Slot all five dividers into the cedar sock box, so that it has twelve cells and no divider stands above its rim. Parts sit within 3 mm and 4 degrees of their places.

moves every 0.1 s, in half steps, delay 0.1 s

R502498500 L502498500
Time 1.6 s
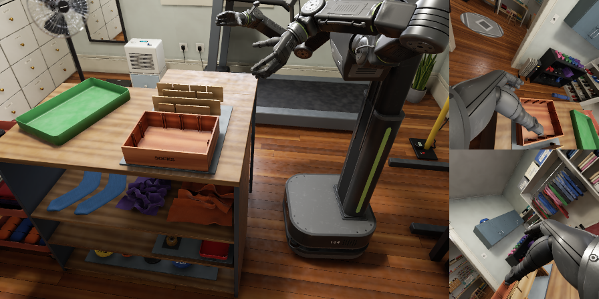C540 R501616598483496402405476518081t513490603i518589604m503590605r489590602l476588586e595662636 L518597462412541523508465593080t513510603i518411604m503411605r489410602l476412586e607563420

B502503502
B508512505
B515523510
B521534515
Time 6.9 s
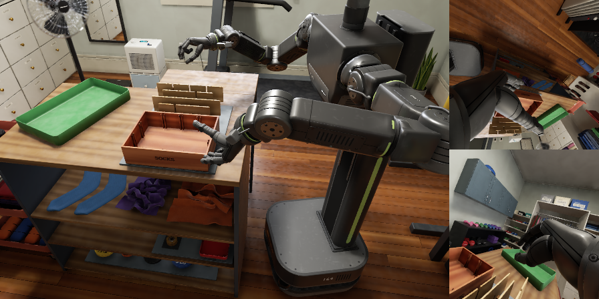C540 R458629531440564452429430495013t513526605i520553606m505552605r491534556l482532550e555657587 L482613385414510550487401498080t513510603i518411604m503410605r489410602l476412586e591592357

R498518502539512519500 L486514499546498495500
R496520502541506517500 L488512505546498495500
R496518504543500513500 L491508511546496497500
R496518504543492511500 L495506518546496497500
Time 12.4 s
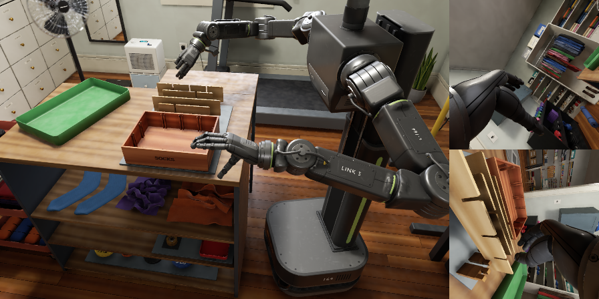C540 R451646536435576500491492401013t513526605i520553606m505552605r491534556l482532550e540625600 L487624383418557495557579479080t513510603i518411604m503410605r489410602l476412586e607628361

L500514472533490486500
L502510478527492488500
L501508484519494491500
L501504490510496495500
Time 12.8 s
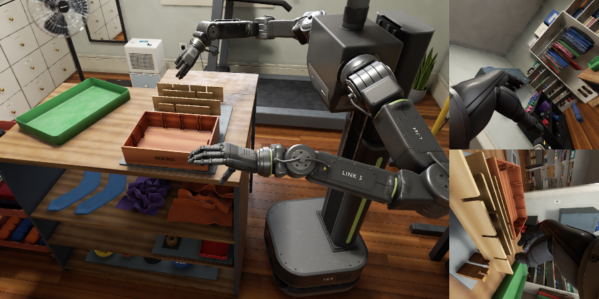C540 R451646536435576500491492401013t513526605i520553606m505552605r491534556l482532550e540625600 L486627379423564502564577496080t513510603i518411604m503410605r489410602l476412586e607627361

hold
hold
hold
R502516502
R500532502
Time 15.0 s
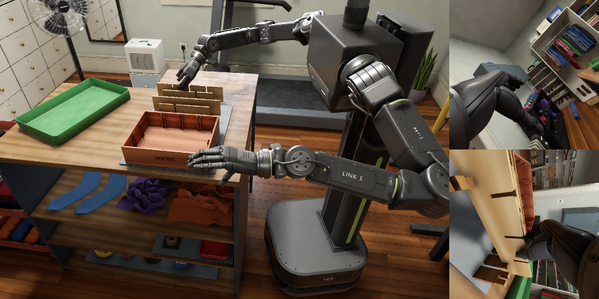C540 R451660536435576500491492401000t513533605i520545606m505546606r491534555l482532550e542630599 L486627378424564502564577498080t513510603i518411604m503410605r489410602l476412586e607627361

Rt502521490
Ri498489496m500490495r500500498l501500498
R502490500r500500498
R502474500r500500498l500500498
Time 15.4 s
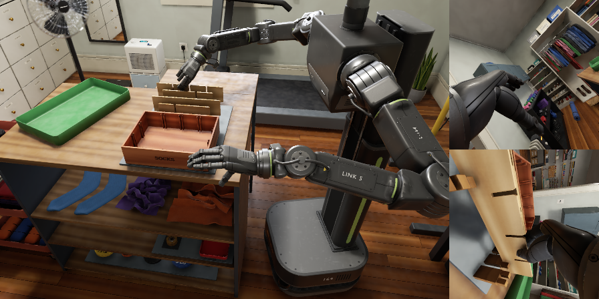C540 R451659536435576500491492401000t513534604i520545606m506546605r492534552l483533547e542630599 L486627378424564502564577498080t513510603i518411604m503410605r489410602l476412586e607627361

R502448500
R502422500r500500498l500500498
R497412482
R494418449500500498500
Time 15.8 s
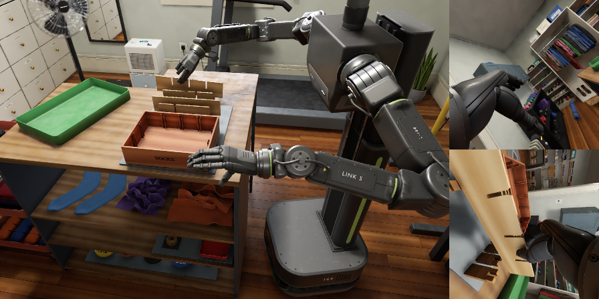C540 R451649536435576500491492401000t513534604i521545606m507546605r492534550l482533545e540627599 L486627378424564502564577498080t513510603i518411604m503410605r489410602l476412586e607627361

R487438413t502520491r500501498l500501499
R482464386e425506434
R480486370500500498500
R482498366500500498500
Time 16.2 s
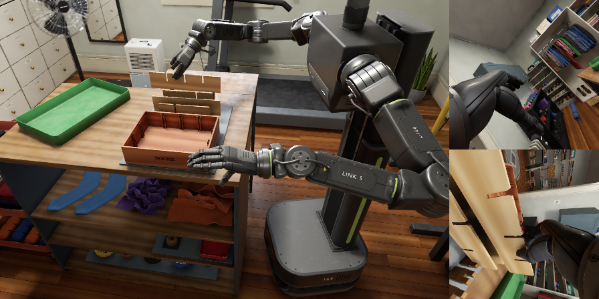C540 R447641519436577500490492401000t513534604i521545606m507546605r492535548l482534544e528627590 L486627378424564502564576498080t513510603i518411604m503410605r489410602l476412586e607627361

R484508368t503520491r500501499l500501499
R483516376498500498500
R485526385
R486536393
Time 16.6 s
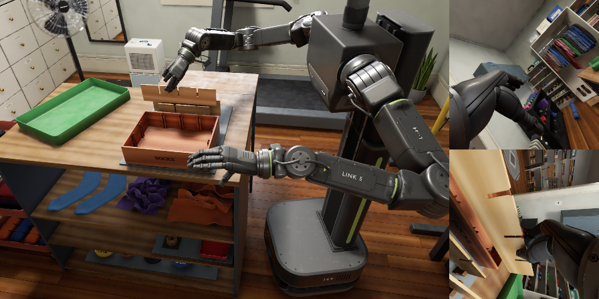C540 R444644497438578500490492401000t513534604i521545606m507546605r492535548l482534543e518631574 L486628378424564502564576498080t513510603i518411604m503410605r489410602l476412586e607627361

R489536411500500500500
R493530433
R497518458
R500510480
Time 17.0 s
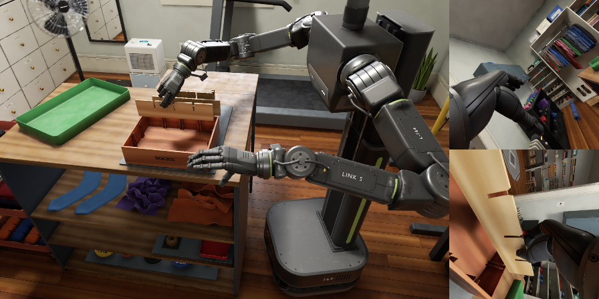C540 R442649484438579500490493401000t513534604i521545606m507546605r492535548l482534543e514633564 L486628378424564502564576498080t513510603i518411604m503410605r489410602l476412586e607627361

hold
hold
hold
hold
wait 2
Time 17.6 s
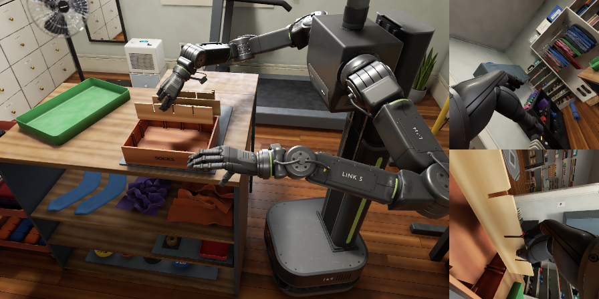C540 R442650483438578500490492401000t513534604i521545606m507546605r492535548l482534543e514634563 L486628378424564502564577498080t513510603i518411604m503410605r489410602l476412586e607627361

hold
R502498504
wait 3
R504500502496502500500t504520491m497489494r500501499l500501500
R504502504494502500500
R502504506492502499500
R502504506492502499500i496489495m501492496
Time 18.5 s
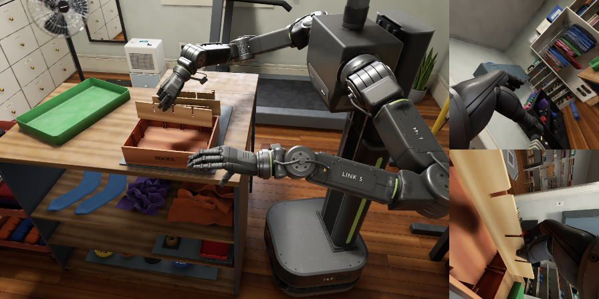C540 R442650483438579499489490401000t514534604i521545606m502544604r492536547l482535543e514634563 L486628378424564502564577498080t513510603i518411604m503410605r489410602l476412586e607627361

R502506504494502500500
R504508502494502500500
hold
R502502502t502520491i498487494m501493497
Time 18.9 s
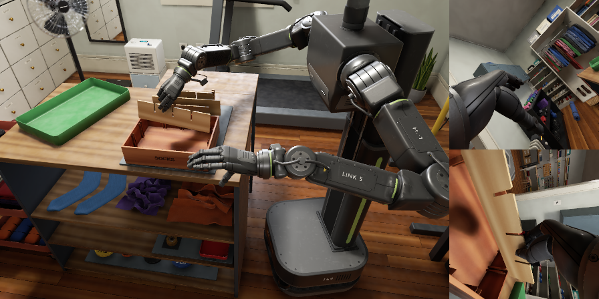C540 R442651483438579497488486402000t515534604i519546606m504544604r492536547l482535543e515636564 L486628378424564502564577498080t513510603i518411604m503410605r489410602l476412586e607627361

hold
hold
Rt500520491
hold
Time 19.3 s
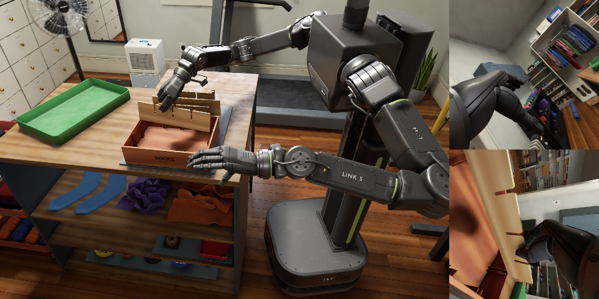C540 R442652483438579496488486402000t515534604i518546605m505544605r492536547l482535543e515636564 L486628378424564502564577498080t513510603i518411604m503410605r489410602l476412586e607627361

R502498502502498500500
R502496502506496500500
R502494502508492499500
R502494502512488499500
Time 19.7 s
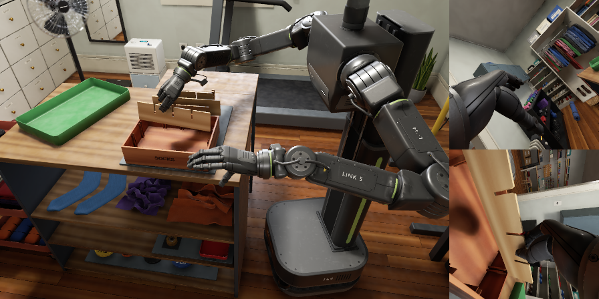C540 R442651483438579497490489401000t515534604i518546605m505544605r492536547l482535543e515635564 L486628378424564502564577498080t513510603i518411604m503410605r489410602l476412586e607627361

R502492502514486497500
R502492500514484497500t499520491
R500492500514486497500
R500492502514486497500
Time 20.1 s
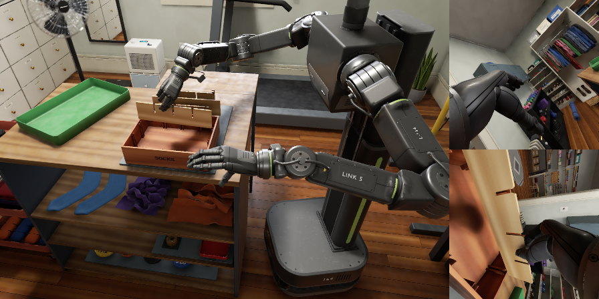C540 R442650483440580499499497400000t514534604i518546605m505544605r492536547l482535543e513632562 L486628378424564502564577498080t513510603i518411604m503410605r489410602l476412586e607627361

R502498502512488497500
R502504502
R502510502t498520491
R502506502
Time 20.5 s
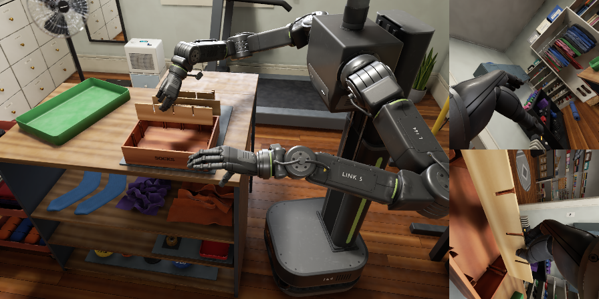C540 R442651483441581500504503400000t514534604i518546605m505544605r492536547l482535543e512630561 L486628378424564502564577498080t513510603i518411604m503410605r489410602l476412586e607627361

hold
hold
Ri500488495
hold
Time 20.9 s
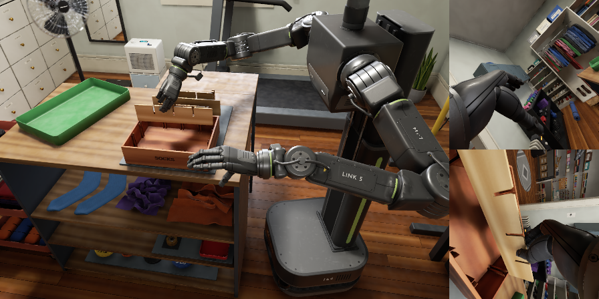C540 R442651483441581500504503400000t513534604i518546605m505544605r492536547l482535543e512630561 L486628378424564502564577498080t513510603i518411604m503410605r489410602l476412586e607627361

hold
R502498502498502500500t498520491i497492497m499491495
R502496502498504500500
R502496502496506500500
